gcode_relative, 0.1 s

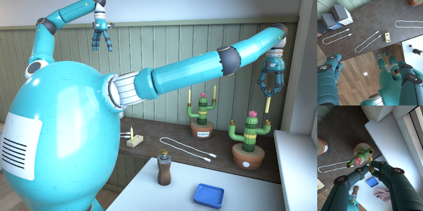R 464 -642 1090, 1 -1 -100, -42 -91 1, 2, tips 0 -11 145, 12 9 147, -12 9 147. L 400 186 1256, 0 0 -100, -28 -96 0, 126, tips 0 75 145, 12 -74 147, -12 -74 147. Base. Camera -544 -682 1319, 83 47 -30, 48 -87 -1

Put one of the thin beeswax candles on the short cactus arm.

T1 G91 G1 X-0.2 Y-0.1 Z-0.5 A0.0 B0.0 C0.0 S0.0
